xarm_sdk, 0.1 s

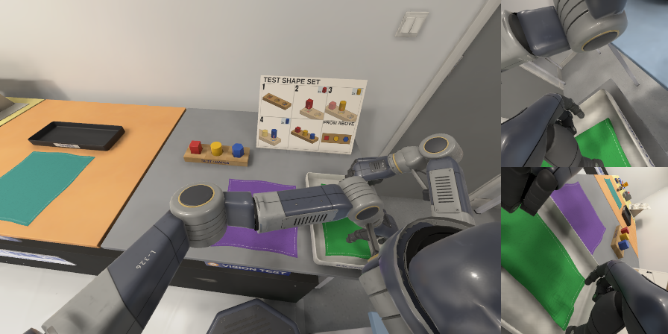R 382 -477 67, 27 -10 -96, 33 94 -1, 48, tips 15 4 124, 15 90 125, 6 44 74, -10 41 63, -22 39 58. L 211 -390 63, 9 -2 -100, 33 94 1, 48, tips 15 -3 125, 15 -90 125, 6 -43 74, -10 -40 64, -22 -40 57. Base. Camera 108 -27 589, 64 -19 -74, -29 -96 0
right.set_servo_cartesian([382.2, -477.3, 67.5, -179.4, 17.0, 160.9])
right.set_gripper_position(424)
right.move_thumb(15.2, 3.9, 124.3)
right.move_index(14.7, 90.2, 125.1)
right.move_middle(6.4, 43.5, 74.3)
right.move_ring(-9.8, 40.7, 63.4)
right.move_little(-21.8, 39.4, 58.2)
left.set_servo_cartesian([210.8, -390.2, 63.4, 179.5, 5.3, 160.5])
left.set_gripper_position(426)
left.move_thumb(15.4, -3.3, 124.5)
left.move_index(14.8, -89.5, 125.1)
left.move_middle(6.3, -43.4, 74.2)
left.move_ring(-9.9, -40.2, 63.6)
left.move_little(-21.6, -40.0, 57.4)
base.move(0.0, 0.0, 0.0)

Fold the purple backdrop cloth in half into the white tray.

right.set_servo_cartesian([398.2, -439.2, 92.4, -179.4, 14.4, 159.9])
right.set_gripper_position(431)
right.move_thumb(14.9, 3.8, 124.9)
right.move_index(14.9, 90.8, 125.2)
right.move_middle(6.4, 43.6, 74.7)
right.move_ring(-9.8, 40.7, 65.0)
right.move_little(-20.7, 39.3, 59.9)
left.set_servo_cartesian([228.3, -348.3, 89.7, 179.5, 4.3, 160.0])
left.set_gripper_position(428)
left.move_thumb(15.4, -3.1, 124.5)
left.move_index(14.9, -89.6, 125.0)
left.move_middle(6.3, -43.5, 74.6)
left.move_ring(-9.9, -40.0, 65.0)
left.move_little(-21.4, -40.1, 57.9)
base.move(0.1, 0.2, 0.0)
